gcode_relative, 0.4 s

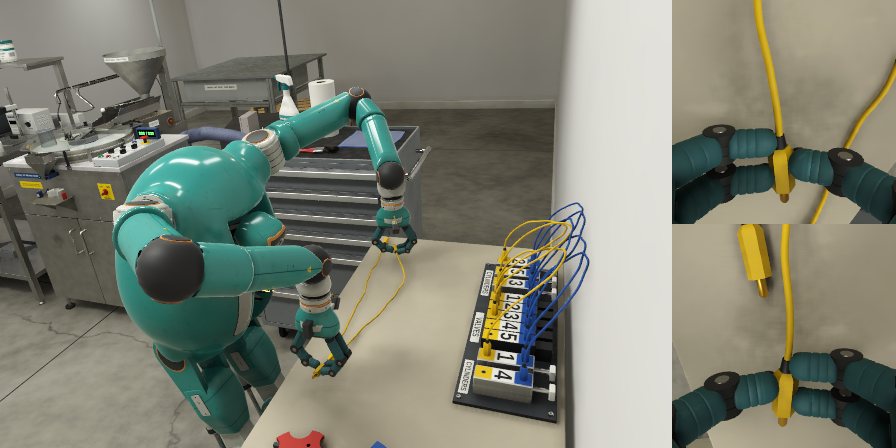R 369 -202 34, 0 -8 -100, 100 -5 1, 6, tips 0 -11 129, 12 11 130, -12 12 130. L 377 298 33, -2 7 -100, -95 -33 0, 6, tips 0 11 128, 12 -12 130, -12 -12 129. Base. Camera 763 -923 737, -38 82 -43, 92 37 -10

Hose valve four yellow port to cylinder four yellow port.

T1 G91 G1 X8.7 Y-0.8 Z10.4 A4.8 B0.0 C-2.8 S0.0
T2 G91 G1 X8.2 Y-1.0 Z11.4 A-4.4 B-1.6 C0.7 S0.0
